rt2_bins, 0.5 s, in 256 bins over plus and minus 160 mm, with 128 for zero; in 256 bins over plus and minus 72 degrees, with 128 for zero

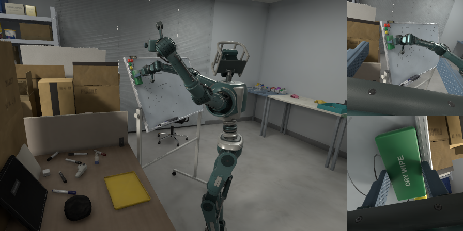R 701 0 609, 86 -27 -42, 30 95 1, 51. L 330 522 826, 49 -87 3, -87 -49 -4, 110. Base. Camera -85 1547 809, 29 -91 -28, -95 -31 4

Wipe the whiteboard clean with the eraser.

0 136 101 162 128 128 128 160 128 128 128 128 128 128 0 128 128 128
